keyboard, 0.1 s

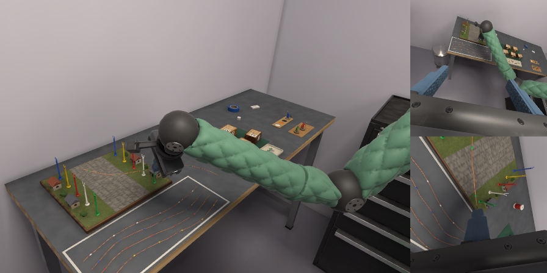R -98 459 630, -31 82 48, -44 -57 69, 0. L 246 88 144, -47 60 65, 72 -16 67, 110. Camera 599, 4 49 87, 100 -8 0

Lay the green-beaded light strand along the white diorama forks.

R> a2 w1
